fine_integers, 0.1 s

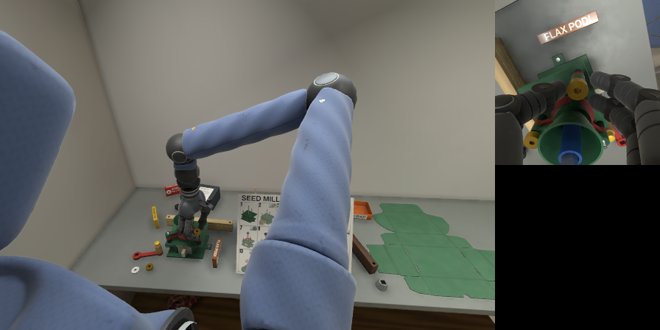R 594 72 135, 1 0 -100, -94 33 -1, 27, tips 0 -25 176, 15 25 178, -15 25 178. Base. Camera 10 -239 798, 84 16 -51, 19 -98 -1
59389,7182,13526,-18106,25561,-64,2690,0,-2453,17619,1517,2458,17816,-1517,2515,17796,0,0,0

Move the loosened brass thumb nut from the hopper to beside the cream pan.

59373,7069,13549,-18096,25555,-61,2252,0,-2053,17619,1517,1958,17816,-1517,2015,17796,1,26,5
